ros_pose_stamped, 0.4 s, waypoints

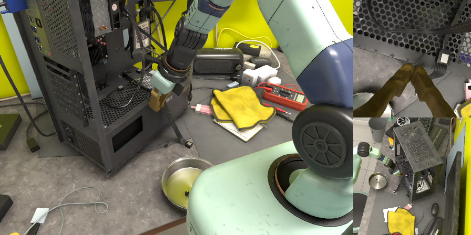R 439 92 154, 32 21 -92, 55 -84 0, 0. Camera -61 265 564, 69 -32 -65, -39 -92 3
pose: {position: {x: 0.4395, y: 0.0925, z: 0.1541}, orientation: {x: -0.940, y: -0.281, z: -0.187, w: 0.053}}
gripper: {position: 0.0000}

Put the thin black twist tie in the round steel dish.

pose: {position: {x: 0.4166, y: 0.0784, z: 0.1836}, orientation: {x: -0.940, y: -0.281, z: -0.187, w: 0.053}}
